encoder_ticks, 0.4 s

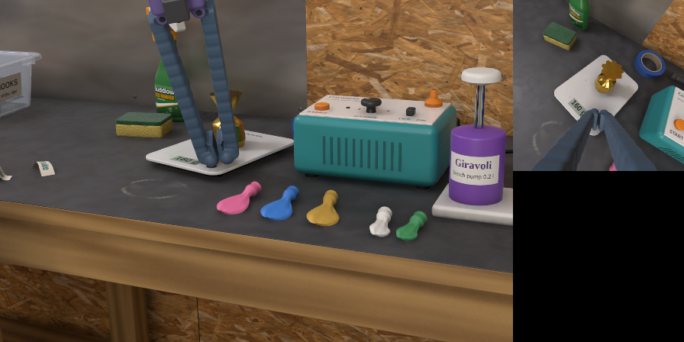R joints 37 37 134 121 17 -1, 581 -287 48, 39 2 -92, 38 -91 14, 0. Torso joints 216. Camera -582 -894 442, 86 40 -32, 41 -91 -4
2472,2466,3575,3420,2244,2036,0,216

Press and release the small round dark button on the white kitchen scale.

2473,2404,3584,3250,2223,2212,44,217
